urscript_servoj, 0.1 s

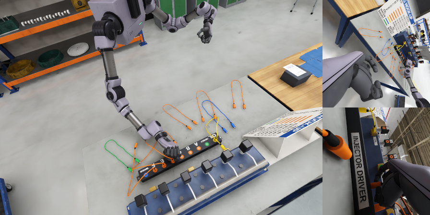R joints 6 31 51 -112 -28 107, 538 -612 52, 37 -80 -47, 85 8 53, 0, tips 9 36 107, 22 55 109, 5 45 63, -12 43 56, -28 40 51. L joints 20 32 108 91 -100 69, 455 200 273, -48 -86 -18, -68 23 70, 12, tips 15 -27 108, 23 -66 109, 5 -43 74, -11 -40 66, -27 -37 59. Torso joints 500. Base. Camera 692 -841 893, -34 51 -79, 91 39 -13
servoj([0.1009, 0.5468, 0.8834, -1.9515, -0.4840, 1.8589]) # right
rq_move(255) # right
set_thumb([0.009, 0.036, 0.107]) # right
set_index([0.022, 0.055, 0.109]) # right
set_middle([0.005, 0.045, 0.063]) # right
set_ring([-0.012, 0.043, 0.056]) # right
set_little([-0.028, 0.040, 0.051]) # right
servoj([0.3463, 0.5536, 1.8863, 1.5969, -1.7455, 1.1991]) # left
rq_move(222) # left
set_thumb([0.015, -0.027, 0.108]) # left
set_index([0.023, -0.066, 0.109]) # left
set_middle([0.005, -0.043, 0.074]) # left
set_ring([-0.011, -0.040, 0.066]) # left
set_little([-0.027, -0.037, 0.059]) # left
set_torso([0.500])
set_base([0.000, 0.000, 0.0000])

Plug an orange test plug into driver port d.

servoj([0.0916, 0.5441, 0.8754, -1.9678, -0.4824, 1.8848]) # right
set_thumb([0.018, 0.054, 0.097]) # right
set_index([0.020, 0.035, 0.095]) # right
set_middle([0.005, 0.045, 0.062]) # right
set_ring([-0.012, 0.042, 0.056]) # right
servoj([0.3424, 0.5617, 1.8909, 1.6039, -1.7422, 1.2016]) # left
rq_move(223) # left
set_thumb([0.016, -0.028, 0.108]) # left
set_index([0.022, -0.066, 0.109]) # left
set_middle([0.005, -0.043, 0.073]) # left
set_ring([-0.011, -0.040, 0.065]) # left
set_little([-0.027, -0.037, 0.060]) # left
set_base([0.000, 0.000, -0.0001])
